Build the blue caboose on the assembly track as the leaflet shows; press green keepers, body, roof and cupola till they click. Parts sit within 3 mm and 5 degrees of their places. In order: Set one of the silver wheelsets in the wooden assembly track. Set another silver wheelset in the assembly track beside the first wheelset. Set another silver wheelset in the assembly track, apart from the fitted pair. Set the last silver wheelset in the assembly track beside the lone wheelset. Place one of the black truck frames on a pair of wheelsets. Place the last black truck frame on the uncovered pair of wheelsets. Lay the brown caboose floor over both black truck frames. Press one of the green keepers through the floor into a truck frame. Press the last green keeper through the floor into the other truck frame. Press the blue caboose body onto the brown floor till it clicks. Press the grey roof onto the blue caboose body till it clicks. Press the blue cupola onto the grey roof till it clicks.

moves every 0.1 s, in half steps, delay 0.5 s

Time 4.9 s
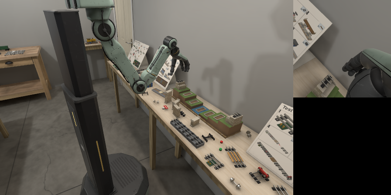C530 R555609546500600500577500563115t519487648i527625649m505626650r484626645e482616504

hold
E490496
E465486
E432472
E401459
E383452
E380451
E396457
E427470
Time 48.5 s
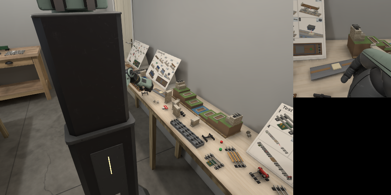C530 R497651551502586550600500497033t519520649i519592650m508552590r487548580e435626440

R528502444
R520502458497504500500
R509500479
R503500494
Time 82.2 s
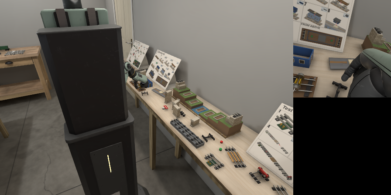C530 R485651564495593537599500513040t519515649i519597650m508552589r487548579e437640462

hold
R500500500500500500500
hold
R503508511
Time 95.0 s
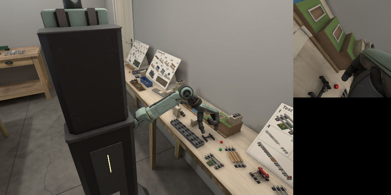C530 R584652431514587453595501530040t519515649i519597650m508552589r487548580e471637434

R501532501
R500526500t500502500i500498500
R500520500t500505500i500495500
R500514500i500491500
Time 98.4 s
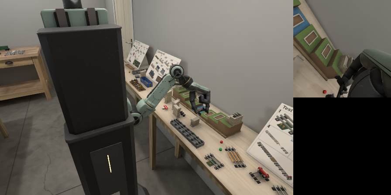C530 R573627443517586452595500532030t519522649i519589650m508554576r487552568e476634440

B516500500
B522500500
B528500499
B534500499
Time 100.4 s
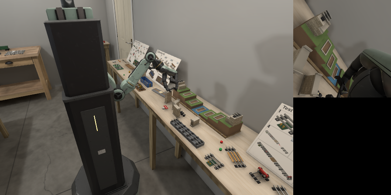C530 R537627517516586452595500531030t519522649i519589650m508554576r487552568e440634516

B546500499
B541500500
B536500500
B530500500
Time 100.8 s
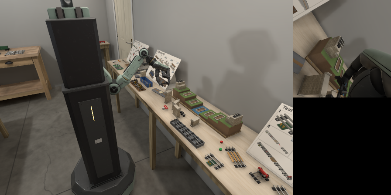C530 R526626541516586452595500531030t519522649i519589650m508554576r487552568e430634539

B524500499
B518500499
B512500500
hold
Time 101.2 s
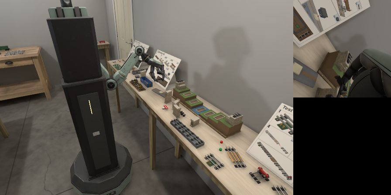C530 R519627557516586452595500531030t519522649i519589650m508554576r487552568e422634556

hold
hold
hold
hold
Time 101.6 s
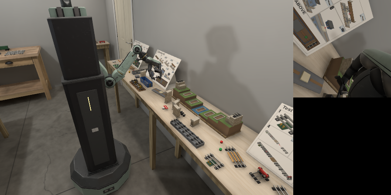C530 R515626565516586452595500531030t519522649i519589650m508554576r487552568e418634563

R484508515500498500500
R468518528
R455526540500496500500
R447530551500494500500
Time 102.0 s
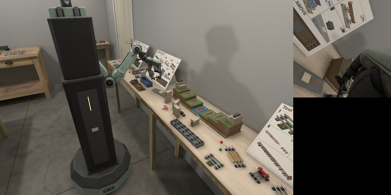C530 R515627564516586452595500531030t519522649i519589650m508554576r487552568e418634563

R440536556500494500500
R436540560499494501500
R434540562499494501500
R436540560500494500500
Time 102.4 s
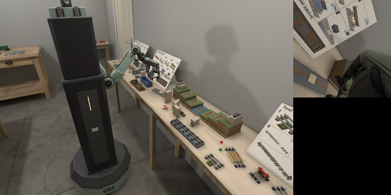C530 R508631572517586453594500533030t519522649i519589650m508554576r487552568e412637565

R436540560501494501500
R437538559501494501500
R445536550500494500500
R456538541
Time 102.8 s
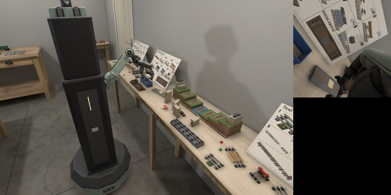C530 R495638583519586453593500537030t519522649i519589650m508554576r487552568e399642566

R475538524500498503500
R492536509
R497524500t500510498i502489498
hold
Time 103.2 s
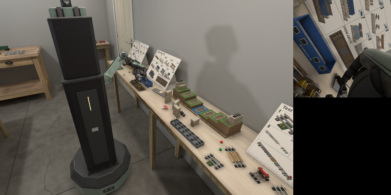C530 R482647596522586454591499542030t519522649i519589650m508554576r487552568e387645564

hold
hold
R503508500501500499500
R503516500
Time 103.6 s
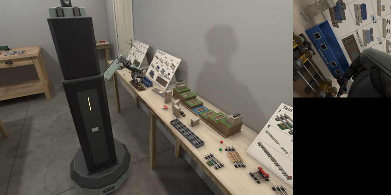C530 R479654599521586454591501542030t519522649i520588650m508554576r487552568e383645562

R500520500501500499500
R499520499
R499518499
R500512500
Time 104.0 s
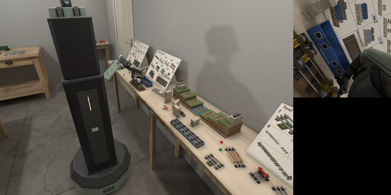C530 R479655599522586454591500542030t518521648i520588650m508554576r487552568e383645562

R500506500
hold
hold
Rt501505500i501495500
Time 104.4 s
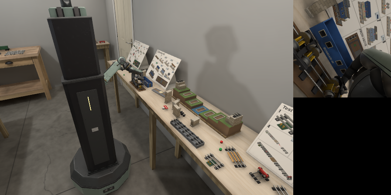C530 R479659599522586455591499542030t518521648i520588650m508554576r487552568e381646560

Rt500499500i500499500
Ri500501500
R500502500
Rt500499500i500501500
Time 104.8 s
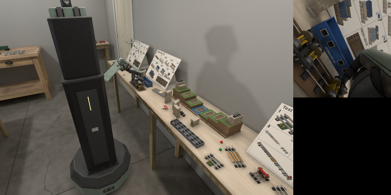C530 R479660599522586455591499542030t518521648i520588650m508554576r487552568e381646560

Ri500501500
Rt500495500i500505500m500500501r500500501
Rt501495500i500506500m500499506r500498505
Rt502497500m500500507r500499506
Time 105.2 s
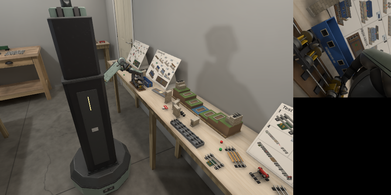C530 R479660599522586455591499542033t518520648i520589650m508554576r487552568e380646560

Rm500500507r500499506
Ri500502500m500500507r500499506
Rm500499506r500498505
Rr500498504
Rm500500502
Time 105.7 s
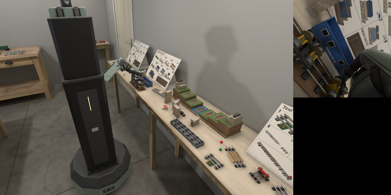C530 R479660599522586455591499542040t519515648i520595650m508553581r487550572e380646560

hold
Rr500500501
R500494500
R500484500
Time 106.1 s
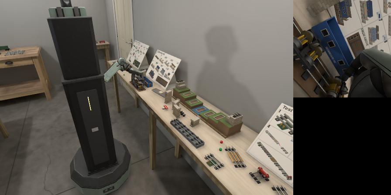C530 R479660599522586455591499542040t520515648i520597650m508552589r487548579e380646560

R501474496
R504466490
R506468484
R511476480
R509484481
R504492490
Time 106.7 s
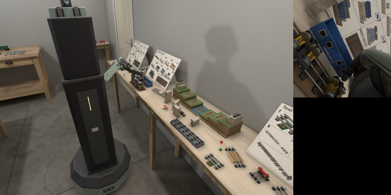C530 R479656599522586455591499542041t520515648i520597650m508553589r487548580e382646561

hold
R500500500
hold
R496498510501500501500t500499500
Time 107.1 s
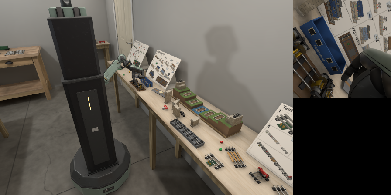C530 R481651595522586455591499543041t520515648i520597650m508553589r487548580e384645561

R487494529506500503500
R475494550512500505500
R466498569514500508500
R461500581519500509500
R458500586520500511500
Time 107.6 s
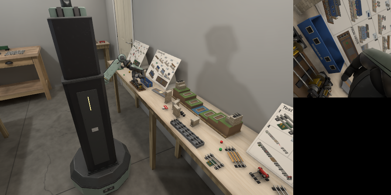C530 R480651596522587455591499542041t520515648i520597650m508553589r487548580e384645562

R457500591520498511500
R455500592522498509500
R457500591523500510500
R457500591522500512500
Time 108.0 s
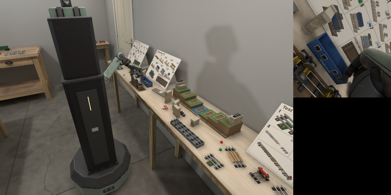C530 R473651610517592465591499542041t520514648i520597650m508553589r487548580e386645566

R457500591522498512500
R457500591523498510500
R457500591522500509500
R455500589520500511500
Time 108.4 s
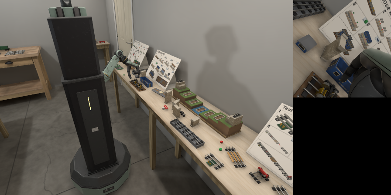C530 R463651631511597480590499543041t520514648i520597650m508553589r487548580e387643572

R455502589522498512500
R458502592523498510500
R461502592523500510500
R467500595523500510500
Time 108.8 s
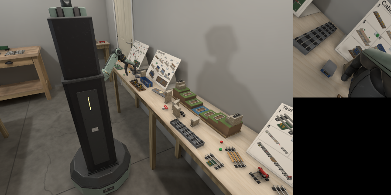C530 R453651652503600495590499543041t520514648i520597650m508553589r487548580e387642578

R477502599522498509500
R491502601522498509500
R502502600522500509500
R511500600520500508500
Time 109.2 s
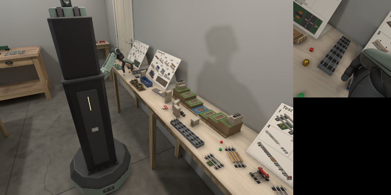C530 R443651674495599511590500543041t520514648i520597650m508553589r487548580e387640585

R514500600520498508500
R516502600519500509500
R516502594517500508500
R514500584517500505500
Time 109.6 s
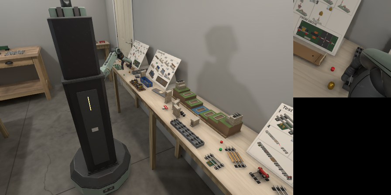C530 R440652697487596525590500544041t520514648i520597650m508553589r487548580e390635594

R512500569516500504500
R509500552513500504500
R507500534
R505500513
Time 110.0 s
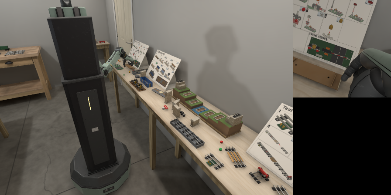C530 R443652719480591537589501545041t520514648i520597650m508553589r487548580e395627606

hold
R501500499
hold
R499506510
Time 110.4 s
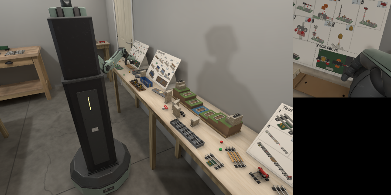C530 R444652732477587544589501545041t520514648i520597650m508553589r487548580e397621613

R498518528
R496524540
R496526543
R499526537503500500500
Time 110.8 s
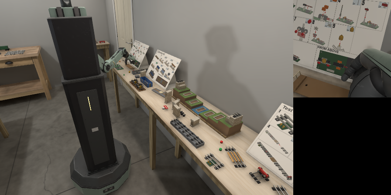C530 R444652733478587544589500545041t520514648i520597650m508553589r487548580e397621613

R500526530
R498526520
R499526510
R499524501t500504500i500497500
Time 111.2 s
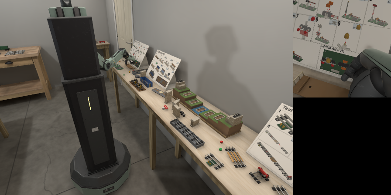C530 R444657740477587544589500545041t520514648i520597650m508553589r487548580e398616619

R500518500t500507500i500493500
R500510500t500510500i500490500
Rt499504500i499495500
R501504499t499499500i499500500
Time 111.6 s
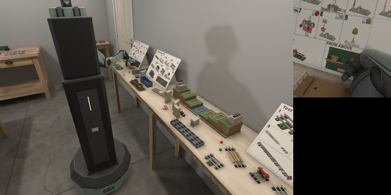C530 R443663745477587545589500545041t520514648i520597650m508553589r487548580e399612622

Rt500506499i501493499m500500499r500500499
Rt500514499i502486498m500500496r500500496
Rt500520497i503481496
Rm500500496r500500496
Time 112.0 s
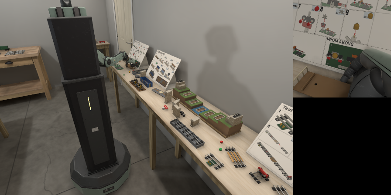C530 R443665745477586545589500545033t520519649i520591650m508553589r487548580e399612622

Rt499521496i502481496m500500496r500500497
Rm500500496r500500497
Rm500500496r500500497
Rm500500496r500501497
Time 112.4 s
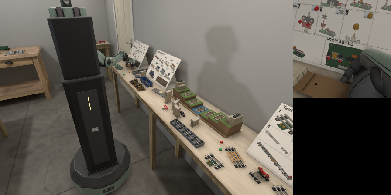C530 R443665745477586545589500545032t521520649i520589650m508553586r487548577e399612622

R500496500
R500480500m500500497r500501497
R500460497
R497442492t502520497m500501498r500501497
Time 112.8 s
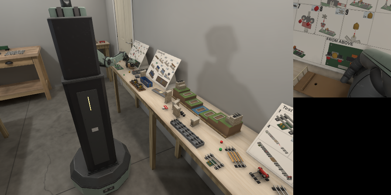C530 R443665745477586545589500545031t521520649i520588650m508553581r487548573e399612622

R493442475
R488460451
R486478433m500501499r500502499
R483486421
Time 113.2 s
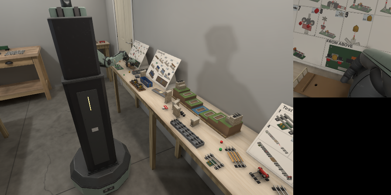C530 R444661745478586545589500545031t519520648i519588650m508553577r487550569e399613622

R481492412
R481496403
R478498398
R481500395
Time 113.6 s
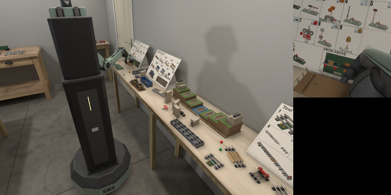C530 R441652735478586545589499545032t519520649i519588650m508554576r487551567e396621614

R488500393
R499498392
R513498395
R529498396
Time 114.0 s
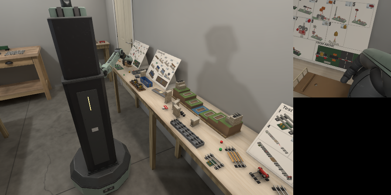C530 R437650714478586546589499545032t519520649i519588650m508555576r487552567e391633597

R540498398
R546498401
R547498402
R549498401
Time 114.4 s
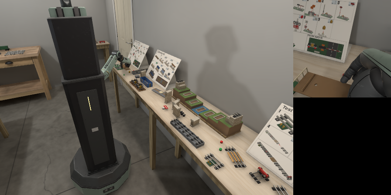C530 R436649690478586546589499545032t519520649i519588650m508555576r487552567e386641580

R549496401
R547496402
R549498403
R550498402
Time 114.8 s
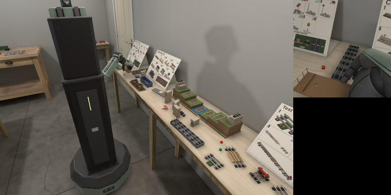C530 R445649668478586546589499545032t519520649i519588650m508555576r487552567e384644568

R547496402499500501500
R547496402
R549498401
R546500406
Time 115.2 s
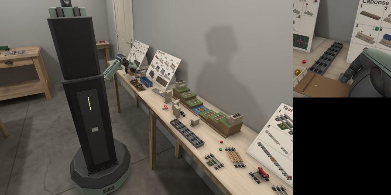C530 R456648647478586546589499545032t519520649i519588650m508555576r487552567e383646561

R542502416
R532512439
R517528467
R505530488
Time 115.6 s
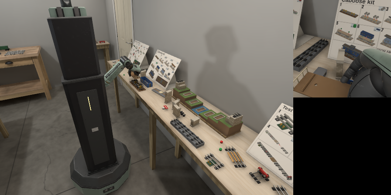C530 R466647625477586546589500545032t519520649i519588650m508555576r487552567e385646557

R501516499
hold
hold
R500502500500500503500
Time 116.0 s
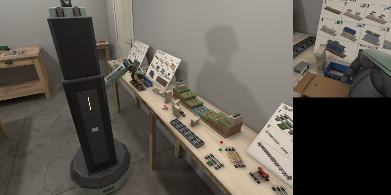C530 R473650611477586546589500545032t519520649i519588650m508555576r487552567e387645554

R500506500502502504500
R501510499
R501514499500502503500
R500516500
R500516500
